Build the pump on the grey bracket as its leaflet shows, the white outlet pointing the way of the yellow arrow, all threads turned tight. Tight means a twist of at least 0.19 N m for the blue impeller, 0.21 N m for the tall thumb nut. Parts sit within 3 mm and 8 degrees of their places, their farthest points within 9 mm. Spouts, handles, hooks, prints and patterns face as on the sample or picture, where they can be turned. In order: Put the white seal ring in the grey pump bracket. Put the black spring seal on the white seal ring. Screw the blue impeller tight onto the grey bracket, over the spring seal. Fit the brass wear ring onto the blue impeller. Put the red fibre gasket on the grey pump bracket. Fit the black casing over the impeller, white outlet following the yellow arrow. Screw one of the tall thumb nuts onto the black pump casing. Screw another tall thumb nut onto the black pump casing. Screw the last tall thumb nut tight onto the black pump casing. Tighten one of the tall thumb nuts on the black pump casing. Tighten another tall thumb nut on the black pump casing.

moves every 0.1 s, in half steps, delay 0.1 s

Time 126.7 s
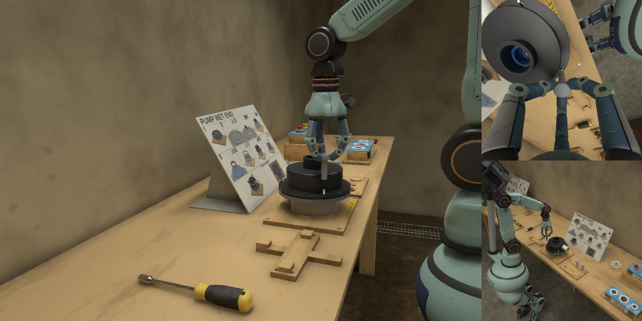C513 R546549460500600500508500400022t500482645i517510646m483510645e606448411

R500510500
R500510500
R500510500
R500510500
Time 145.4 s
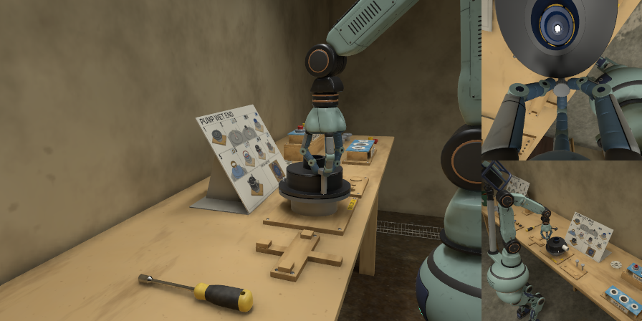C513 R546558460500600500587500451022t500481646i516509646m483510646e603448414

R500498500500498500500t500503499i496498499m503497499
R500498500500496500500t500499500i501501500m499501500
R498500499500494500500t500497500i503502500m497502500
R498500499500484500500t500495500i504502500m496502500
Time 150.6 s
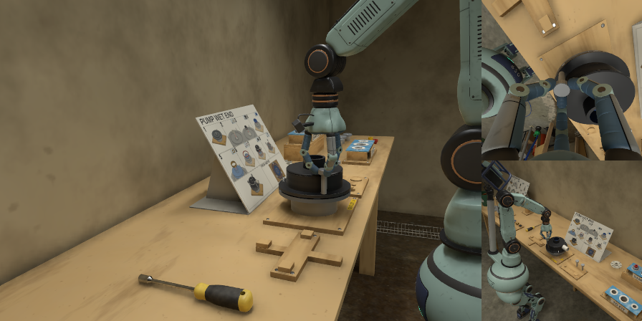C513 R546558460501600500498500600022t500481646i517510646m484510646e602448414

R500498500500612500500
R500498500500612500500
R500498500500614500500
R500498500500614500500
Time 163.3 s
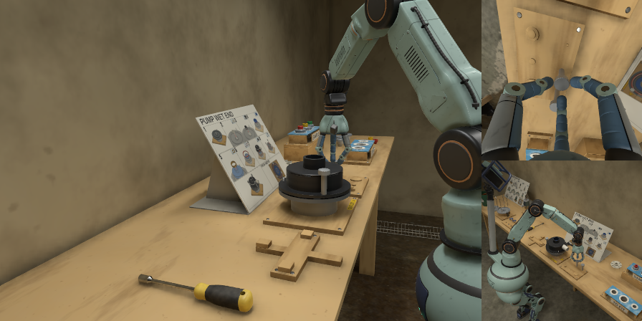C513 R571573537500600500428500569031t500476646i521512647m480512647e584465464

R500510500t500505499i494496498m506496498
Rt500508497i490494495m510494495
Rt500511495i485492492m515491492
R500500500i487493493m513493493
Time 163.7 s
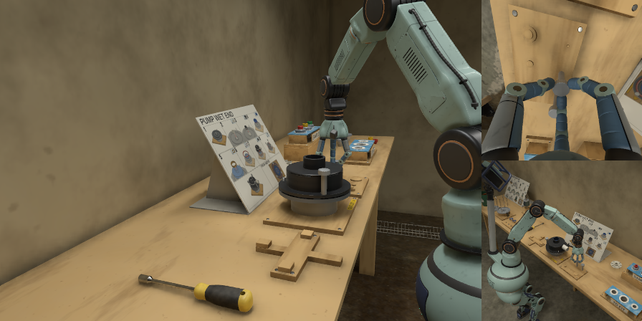C513 R571576537500600500428500569024t500479646i517510645m483510645e584466465

hold
Ri488493494
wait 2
R500494500
R500484500
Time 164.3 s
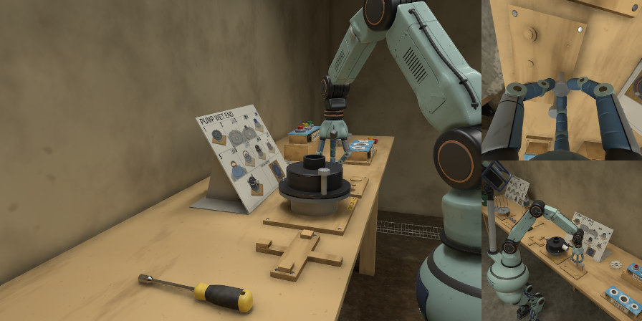C513 R571576537500600500428500569022t500480645i516509645m484509645e584466465

R500468500
R500452500500494500500
R500432500500464500500
R500416500500430500500
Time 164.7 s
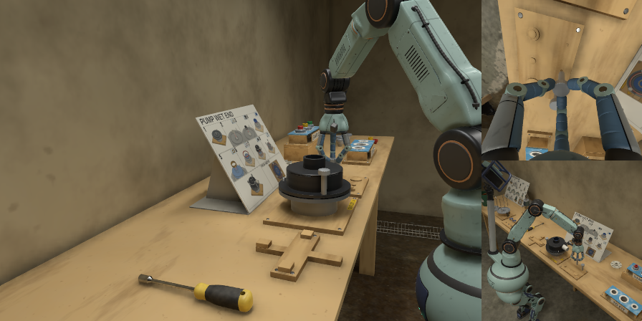C513 R571569537500600500426500568022t500480645i516509645m484509645e585464462

R494410493500414500500
R486412486500412500500
R471424469500410500500
R454444454500410500500
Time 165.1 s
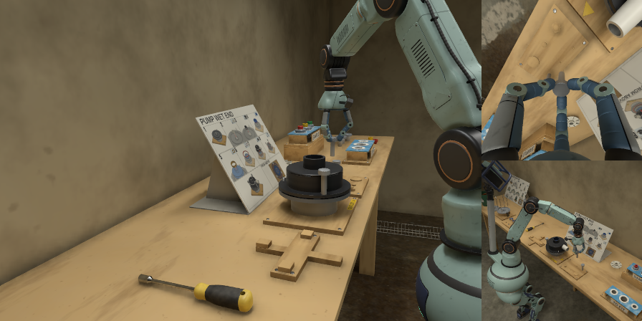C513 R570550536500600500401500516022t500480645i516509645m484509645e586460455

R442468440500410500500
R436486434500410500500
R434496433500410500500
R434500435500412500500
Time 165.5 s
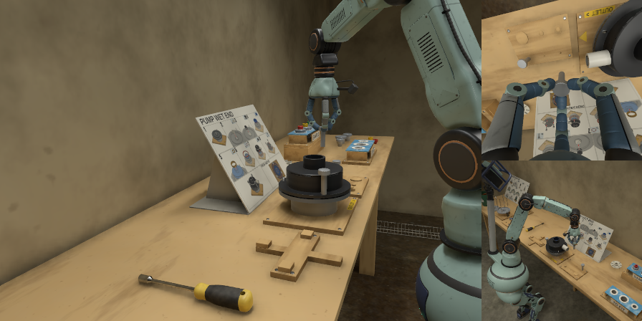C513 R560542526500600500409500459022t500480645i516509645m484509645e585456445

R434500433500410500500
R434500433500412500500
R434500433500412500500
R434500433498410499500
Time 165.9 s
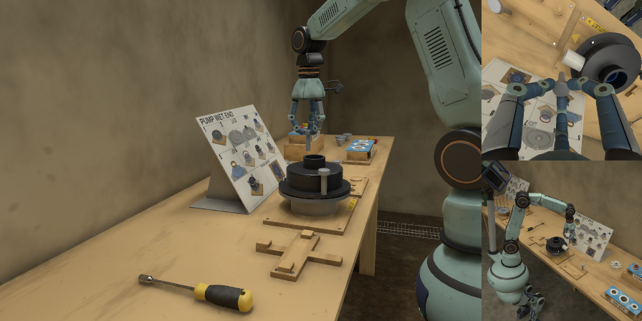C513 R546542511500600501455501411022t500480645i516509645m484509645e585453437

R434500433497410501500
R439502437499416502500
R451512450499426502500
R465522464499440502500
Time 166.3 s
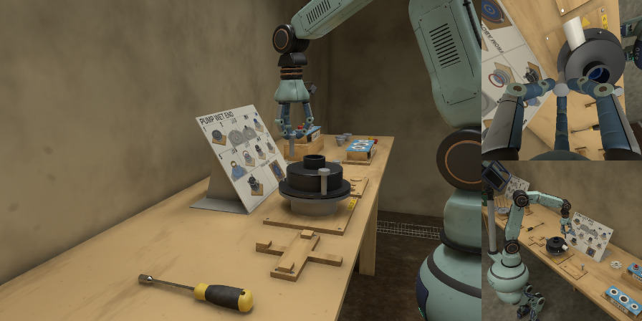C513 R530543495500600500527500404022t500480645i516509645m484509645e584453432

R481530482499464502500
R494530493500482500500
R500518500500494500500
hold
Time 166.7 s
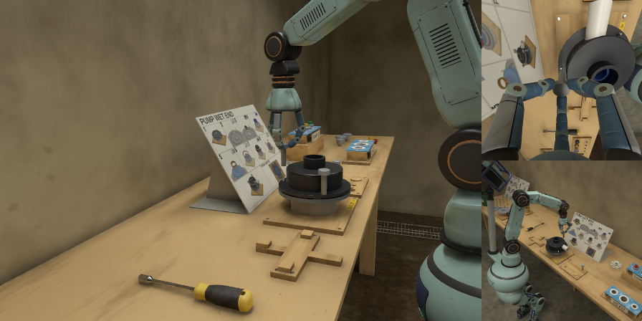C513 R525548490500600500555500417022t500480645i516509645m484509645e582453432

hold
R500500500
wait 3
R500502500
R499506502
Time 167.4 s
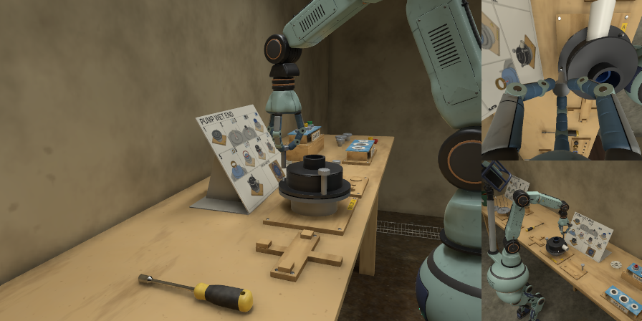C513 R525549490500600500556500417022t500480645i516509645m484509645e582453433

R497510503
R497510501
R500510500
R500510500t500510496m512492494
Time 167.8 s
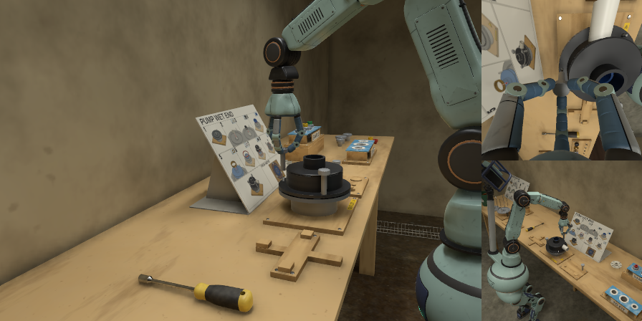C513 R525551490500600500556500417022t500480645i516509645m484509645e581454433

R500510500
R500510500
R500510500
R500510500
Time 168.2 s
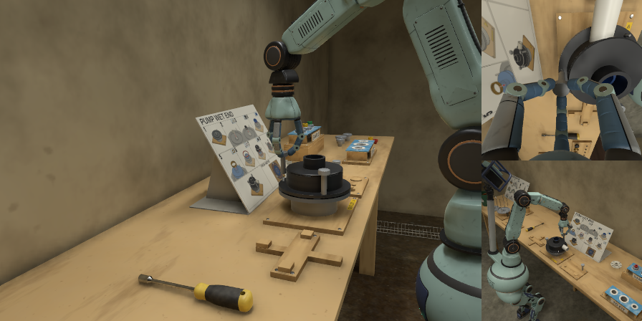C513 R525553490500600500556500417022t500480645i516509645m484509645e580454434

R500510500
R500510500
R500510500
R500510500
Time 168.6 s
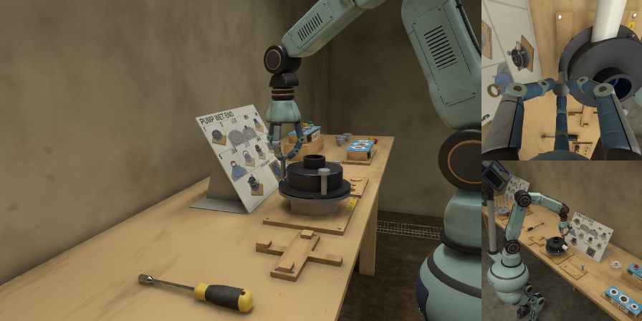C513 R525555490500600500556500417022t500480645i516509645m484509645e580454435

R500510500
R500510500
R500510500
R499510502500500500500
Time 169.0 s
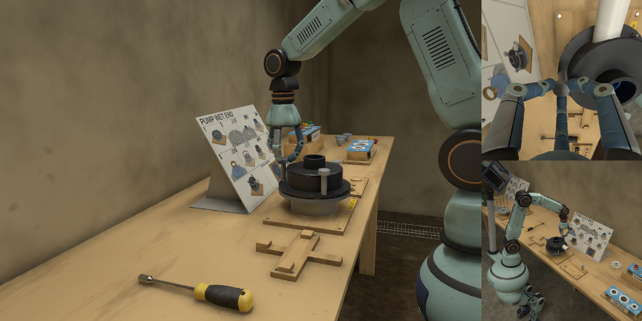C513 R525558490500600500556500417022t500481645i516509645m484509645e579455435

R499510502
R500500500
hold
hold
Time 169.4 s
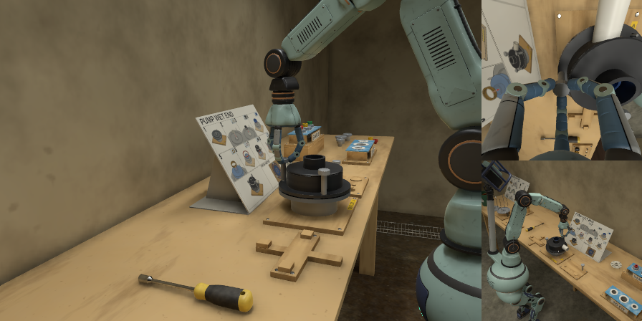C513 R525558490500600500556500417022t500480645i516509645m484509645e579455435

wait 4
R503502499500508500500
R501502498500550500500
R501502498498594499500
R500502500498616499500
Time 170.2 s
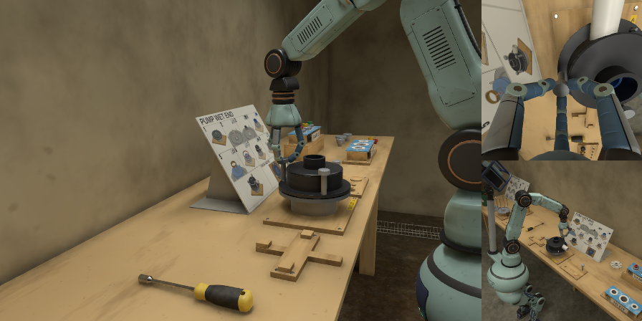C513 R525558490500600500543500410022t500480645i516509645m484509645e579455435

R500502500500622500500
R498502499500622500500
R498502499498620499500i489493495m513493494
R500502500498622499500
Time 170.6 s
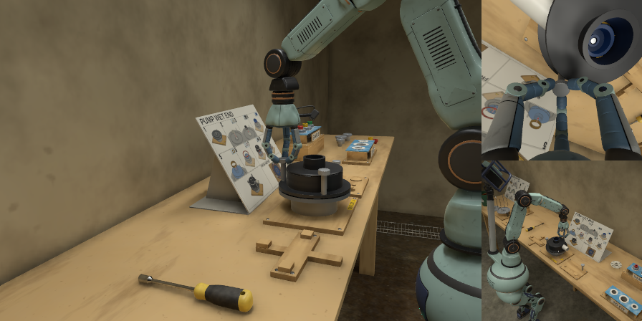C513 R525558490500600500458500409022t500480645i516509645m484509645e579455435

R500502500500624500500
R500502500499624502500
R500502500499622502500
R500502500498620499500
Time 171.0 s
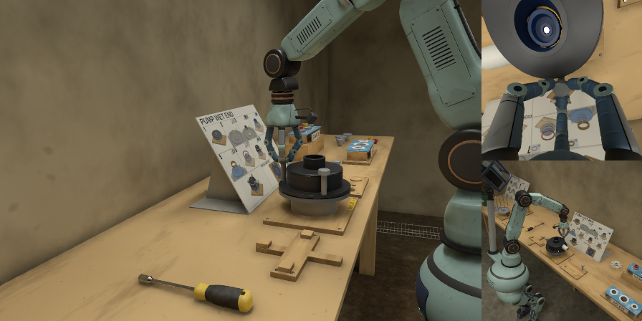C513 R524558490500600500403500477022t500480645i517509645m484510645e579455435

R500502500498620499500
R499502502500622500500
R500502500500622500500
R500502500499624502500
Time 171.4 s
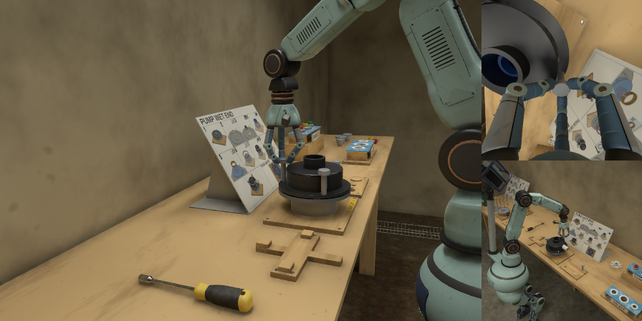C513 R524558491500600500421500561022t500480645i517509645m485510645e579455435

R499502502499624502500
R500502500500620500500
R502502501500620500500
R502502501500622500500t500510495i487494494m511492494
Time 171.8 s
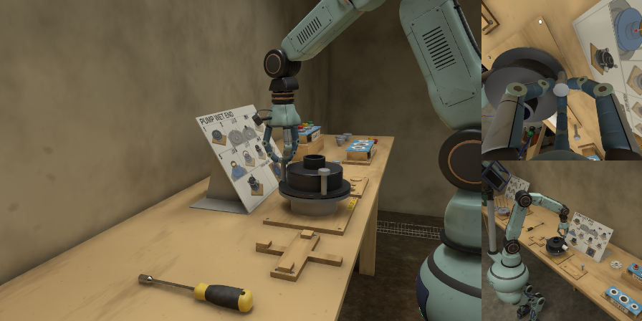C513 R525558491500600500499500600022t500480645i517508645m485510645e579455435

R502502501499624502500
R500502500499622502500
R502502501500620500500
R502502501498622499500
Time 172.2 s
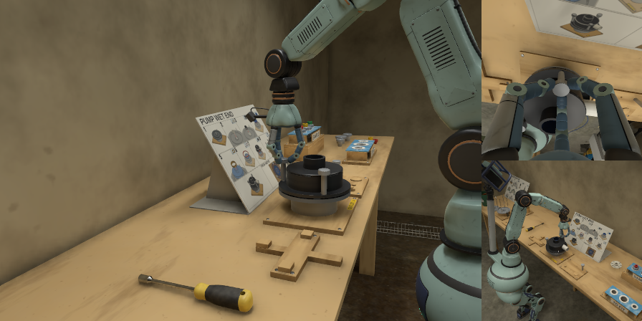C513 R525558490500600500577500563022t500480645i517509645m484509645e579455435

R500502500498622499500
R500502500500622500500
R500500500500614500500
R500500500500572500500
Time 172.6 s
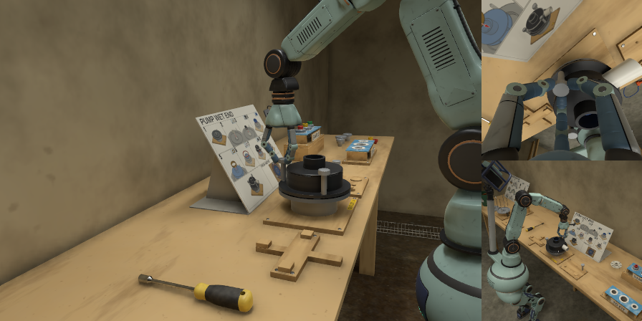C513 R525558490500600500598500479022t500480645i516509645m484509645e579455435

R502502501
R502502501500504500500
hold
Rt500508497i491496496m509494496
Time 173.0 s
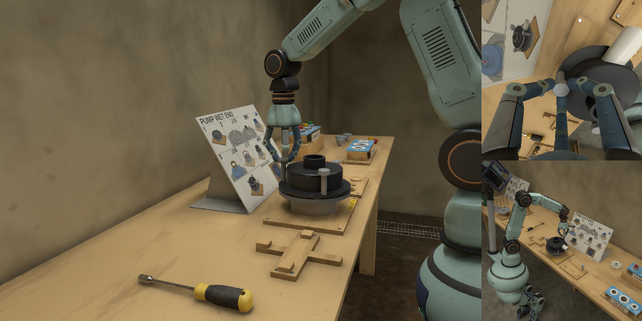C513 R525558490500600500586500449022t500480645i516509645m484509645e579455435

R500500500500498500500t500503499i497499499m503498499
R500500500500496500500t500499500i501500500m499500500
R497500501500494500500t500498500i502501500m498501500
R497500501500484500500
R497500501500444500500
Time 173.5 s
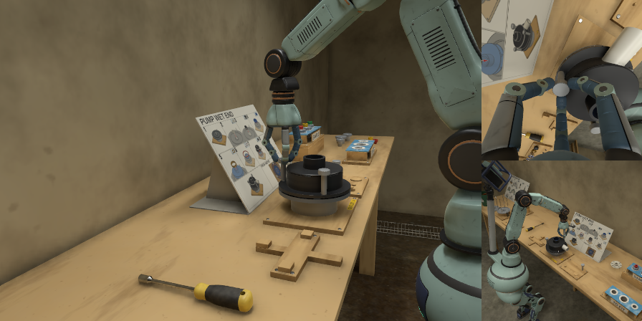C513 R525558490500600500587500451025t500478645i518509645m482509646e579455435

R500500500500404500500t500501500
R500500500502386501500
R500500500502380501500
R500500500500382500500
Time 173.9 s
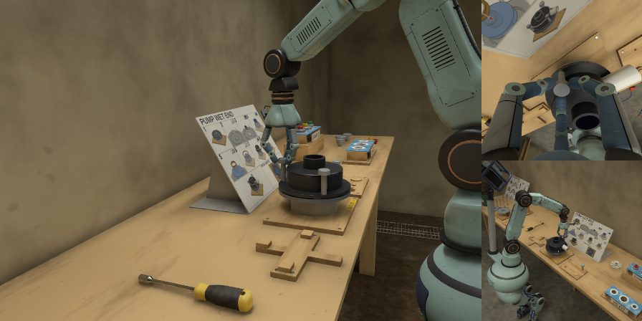C513 R525558490500600500600500498027t500478645i519510645m481510646e579455435

R500500500500382500500
R500500500500384500500
R500498500500382500500
R500500500500382500500
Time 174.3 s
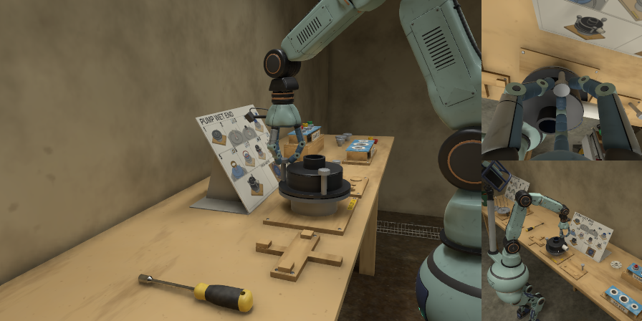C513 R525558490500600500556500583027t500478645i519510645m481510646e579455435

R500500500502384501500
R500500500502380501500
R500500500500380500500
R500500500501382498500
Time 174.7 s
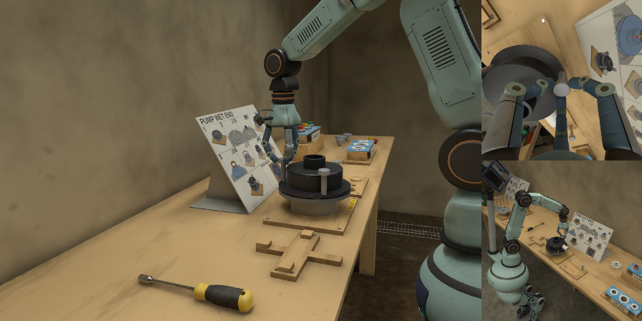C513 R525558490500600501470499595027t500478645i519510645m481510646e579455435

R500500500501382498500
R500500500500384500500
R500500500500380500500
R500500500500380500500
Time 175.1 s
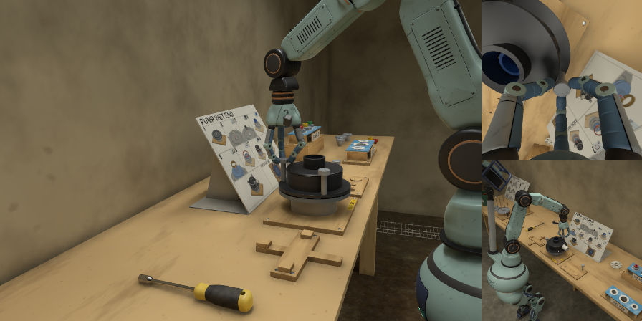C513 R525558490500600500408500538027t500478645i519510645m481510646e579455435

R500500500500380500500
R500500500500380500500
R500500500502382501500
R500500500502382501500
